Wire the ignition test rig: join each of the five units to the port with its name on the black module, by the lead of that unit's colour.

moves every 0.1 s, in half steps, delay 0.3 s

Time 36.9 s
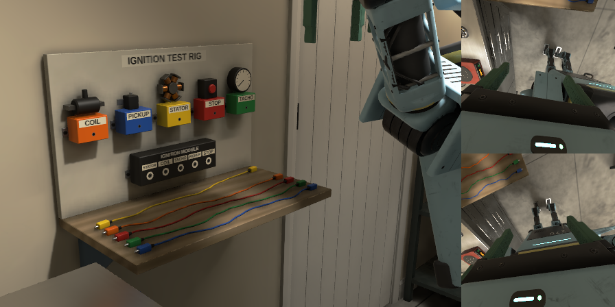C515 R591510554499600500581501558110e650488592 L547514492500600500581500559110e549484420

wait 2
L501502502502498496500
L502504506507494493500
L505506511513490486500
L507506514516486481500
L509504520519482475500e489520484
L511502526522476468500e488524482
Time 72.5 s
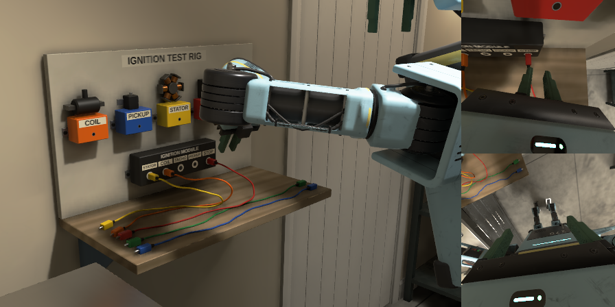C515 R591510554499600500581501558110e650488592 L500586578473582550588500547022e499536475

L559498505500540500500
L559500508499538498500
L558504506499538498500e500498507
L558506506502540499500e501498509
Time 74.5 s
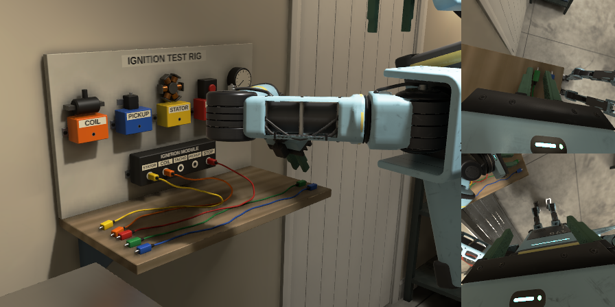C515 R591510554499600500581501558110e649488592 L549601582542582540569500427022e501547487

L501516497
L501532497
L501538497
L500536500500502500500
L500528500
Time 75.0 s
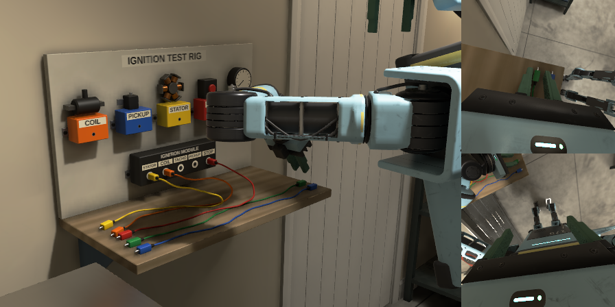C515 R591510554499600500581501558110e649488592 L549602582542582540569500428022e501547487

L500520500
L500512500
L500506500
hold
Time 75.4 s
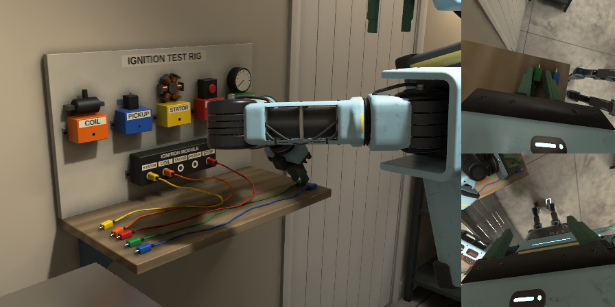C515 R591510554499600500581501558110e649488592 L549610582542582539568500427022e501551488

L500500500500500500478
hold
hold
hold
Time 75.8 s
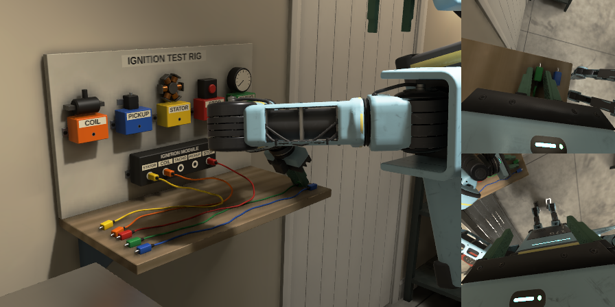C515 R591510554499600500581501558110e649488592 L549611582542582539568500427022e501552488

hold
hold
L497472502500496500500
L493442505500490500500
L486420505498478501500e495450486
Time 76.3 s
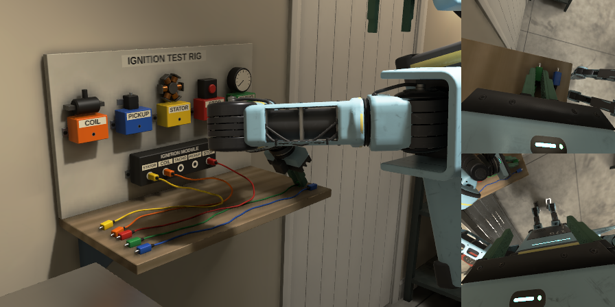C515 R591510554499600500581501558110e649488592 L549611582542582539568500427013e501552488

L480416502498466501500e496444483
L470412499500460500500e495448472
L464418493499460498500e496456469
L453420489500462500500e497458463
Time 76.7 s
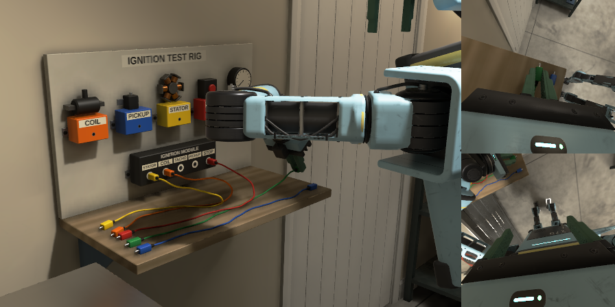C515 R591510554499600500581501558110e649488592 L547598582537582544576500435012e500547486

L449430482500462500500e498466462
L440436476500460500500e498472455
L434444470500460500500e500478454
L426456466498460501500e499484450
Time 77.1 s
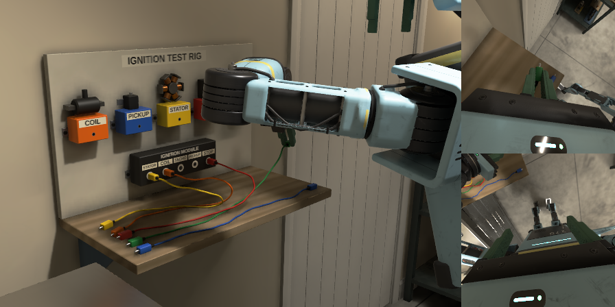C515 R591510554499600500581501558110e649488592 L538581580523582553592500460012e500536480

L421466462498462501500e502488453
L417482460497462499500e500498451
L415490461500460500500e502502453
L415506461500460500500e502508460
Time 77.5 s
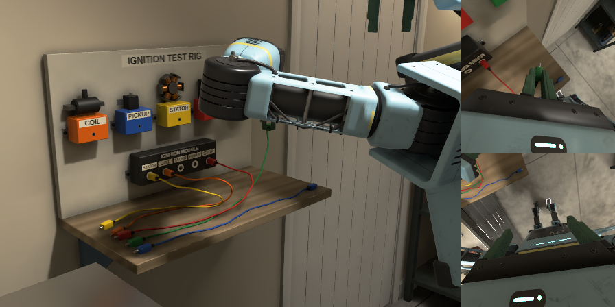C515 R591510554499600500581501558110e650488592 L524570574506582557599500489012e499531470

L413514462500460500500e502510464
L417530467498460501500e501516473
L419540471499460503500e501514480
L426556478498460501500
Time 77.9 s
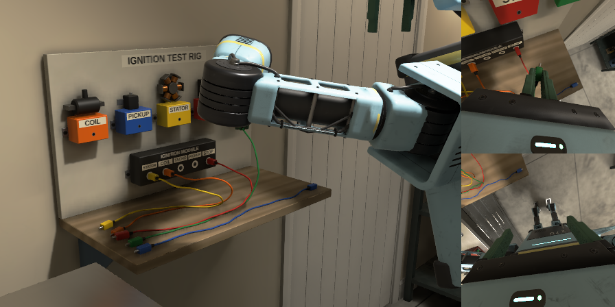C515 R591510554499600500581501558110e650488592 L506569566490582556598500518012e500532460

L433562483498460501500
L441570492500460500500
L453576498500462500500
L466568504499470503500
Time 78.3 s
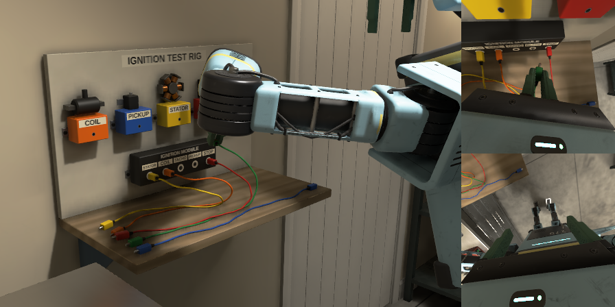C515 R591510554499600500581501558110e649488592 L489579561474582550589500546012e500535455

L478552508499480503500
L489530505500488500500
L498510501
hold
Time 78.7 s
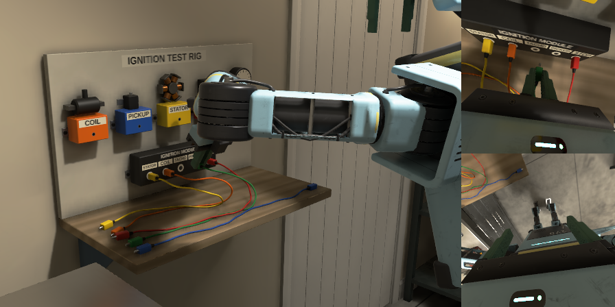C515 R591510554499600500581501558110e649488592 L480593561462582543575500566012e499539459

L502500499
L497500499
L485500503
L475498505e501492504
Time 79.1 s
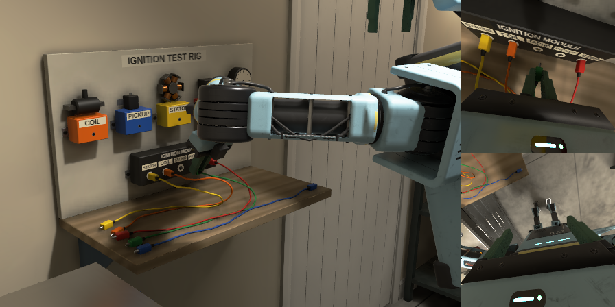C515 R591510554499600500581501558110e649488592 L479596561461582541572500569012e498541462

L475498510
L479498512
L484502511
L489498512
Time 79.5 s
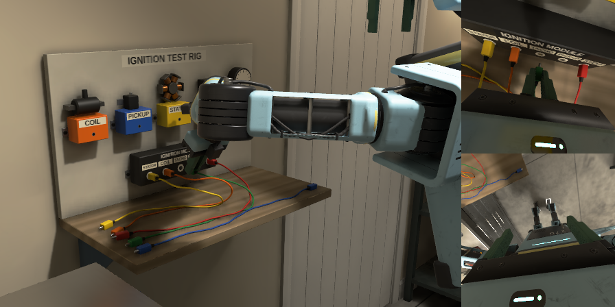C515 R591510554499600500581501558110e649488592 L475595562461582541572500569012e498540462

L489498515
L484498516
L480500521
L474500525
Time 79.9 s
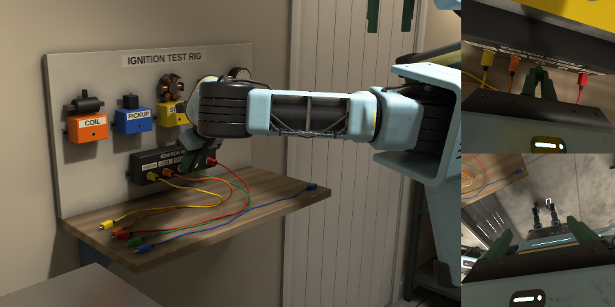C515 R591510554499600500581501558110e650488592 L472595564461582541572500569012e498540465

L470500530
L465500534
L467500533
L470500528507500507500
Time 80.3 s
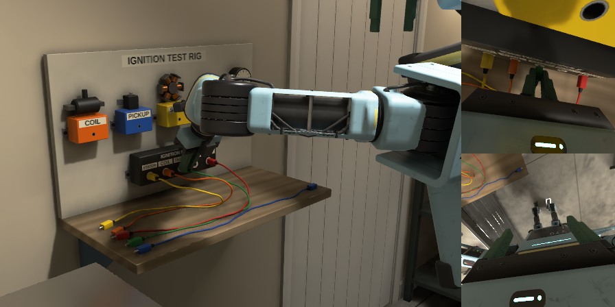C515 R592510553499600500581501558110e650488592 L472595565462584539572500569012e498540468

L486500515
L498500501
L503500498
L503498498
